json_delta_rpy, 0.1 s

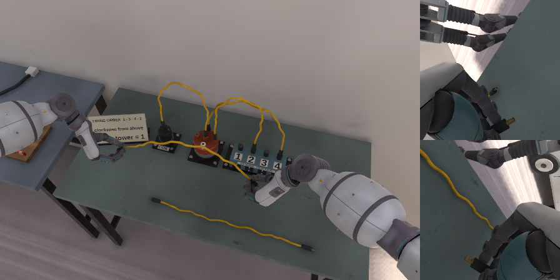R 651 -157 163, 53 56 -63, -85 37 -39, 7, tips 22 43 154, 34 72 155, 11 68 155. L 648 347 164, 49 -59 -64, 87 34 36, 7, tips 21 -42 153, 34 -71 154, 11 -68 155. Camera 143 -172 1149, 53 17 -83, 29 -96 -2

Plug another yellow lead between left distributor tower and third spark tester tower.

{"right": {"position": {"x": 11.2, "y": -5.1, "z": 6.1}, "rotation": {"roll": 3.2, "pitch": -1.5, "yaw": -2.0}, "grip": 0.00}, "left": {"position": {"x": 11.1, "y": -12.9, "z": 6.2}, "rotation": {"roll": -3.3, "pitch": -1.6, "yaw": 1.8}, "grip": 0.00}}
